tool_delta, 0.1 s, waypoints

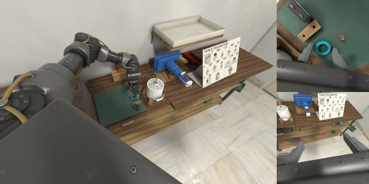R 535 272 56, 4 56 83, 91 -35 20, 110. L -34 679 500, 0 100 -1, -89 0 45, 53. Base. Head 33 52. Camera 713, 0 79 62, 100 0 0

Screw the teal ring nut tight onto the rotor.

R500500500 L500500509500500500500 B500500500 E496500
